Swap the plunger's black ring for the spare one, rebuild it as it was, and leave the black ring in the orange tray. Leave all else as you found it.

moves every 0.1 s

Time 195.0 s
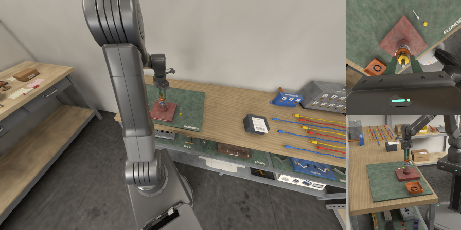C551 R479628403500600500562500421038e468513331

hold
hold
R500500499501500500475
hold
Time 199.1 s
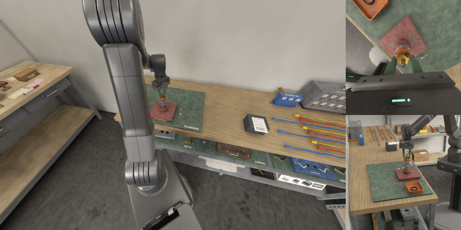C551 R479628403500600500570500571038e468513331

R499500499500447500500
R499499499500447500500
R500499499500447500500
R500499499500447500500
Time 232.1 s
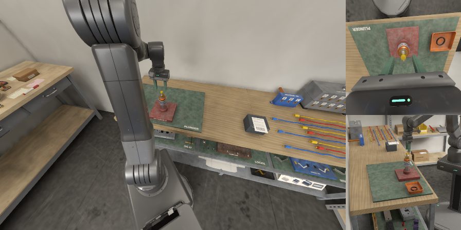C551 R478611399500600501402500521059e469508320

R493475471
R495485477
R498493489
R499498496
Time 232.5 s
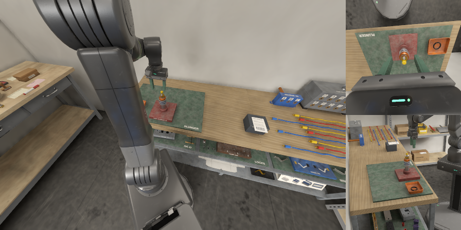C551 R477605391500600501402500521060e469505309

hold
hold
hold
hold
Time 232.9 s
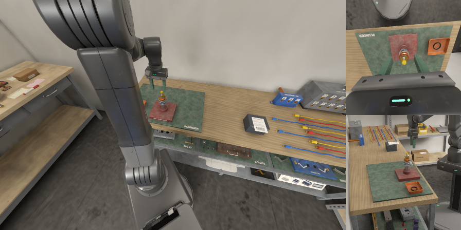C551 R476605391500600501402500521060e469505309

hold
hold
hold
hold
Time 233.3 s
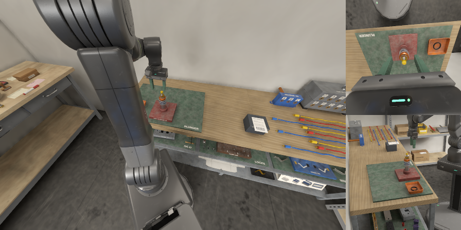C551 R476605391500600501402500521060e469505309

done
